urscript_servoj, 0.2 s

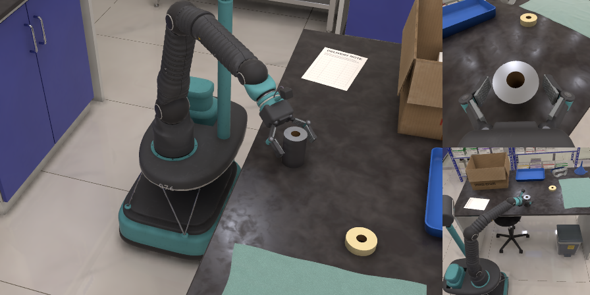R joints -49 10 84 6 26 -7, 510 531 52, 53 68 -50, 79 -62 0, 96. Torso joints 140. Camera 1747 711 1082, -73 -23 -64, -30 95 1
servoj([-0.8515, 0.1682, 1.4664, 0.1104, 0.4618, -0.1230])
rq_move(0)
set_torso([0.140])

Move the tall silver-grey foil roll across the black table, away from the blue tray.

servoj([-0.8514, 0.1572, 1.4703, 0.1092, 0.4685, -0.1217])
